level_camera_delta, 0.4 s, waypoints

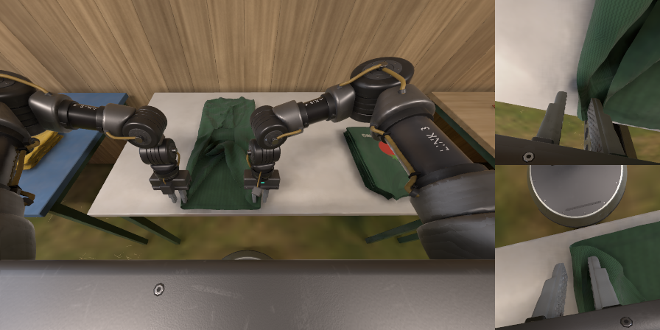R 43 552 239, -1 97 -26, -100 -1 0, 26. L -243 553 238, 1 97 -26, 100 -1 0, 26. Base. Head 0 55. Camera 579, 0 82 57, 100 0 0

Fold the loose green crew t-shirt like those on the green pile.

R501496500500502500500 L499496500500498500500 B500500500
